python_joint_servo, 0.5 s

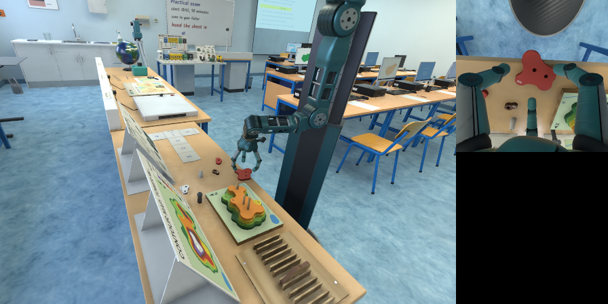R joints 45 -7 97 -39 -96 -80, 207 -221 847, 3 -1 -100, 83 55 2, 84, tips 0 -51 153, 43 25 152, -44 25 152. Torso joints 823. Base. Camera 1022 148 1407, -76 -43 -49, -53 85 7
arm.servo_j([0.785, -0.124, 1.693, -0.673, -1.680, -1.399])
arm.gripper.move(0.084)
arm.move_thumb(0.000, -0.051, 0.153)
arm.move_index(0.043, 0.025, 0.152)
arm.move_middle(-0.044, 0.025, 0.152)
torso.move(0.823)
base.move(0.000, 0.000, 0.000)

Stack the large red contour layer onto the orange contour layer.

arm.servo_j([0.760, -0.106, 1.631, -0.688, -1.662, -1.396])
